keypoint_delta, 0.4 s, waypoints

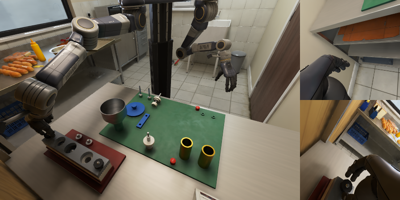R -416 401 325, 0 100 0, -89 0 46, 30, tips 12 24 124, 24 70 125, 6 68 124, -9 41 58, -22 39 52. L 433 488 735, -2 100 9, -26 -9 96, 96, tips 15 12 123, 21 -106 124, 4 -106 125, -13 -107 122, -28 -104 102. Base. Camera 1321, -3 63 78, 100 6 0

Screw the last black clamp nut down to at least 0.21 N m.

R501500500501501518499501482t501503499i500500500m500499500r499501499l501501499 L500500500 B500500500
